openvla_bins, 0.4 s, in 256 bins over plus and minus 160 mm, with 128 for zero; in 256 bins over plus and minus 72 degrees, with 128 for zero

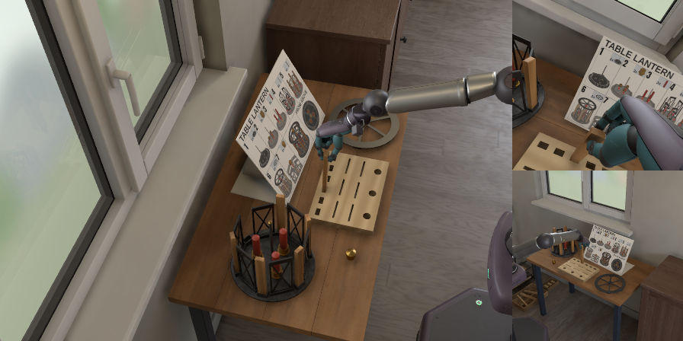R 205 -41 1914, -8 80 60, -94 -26 22, 2, tips 15 33 124, 16 55 125, 6 44 72, -10 40 64, -21 39 58. Base. Camera 1631, -5 -64 -77

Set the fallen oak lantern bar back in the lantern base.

128 120 118 128 128 128 0 128 128 128 128 128 128 128 128 125 128 128 125 128 128 127 128 128 128
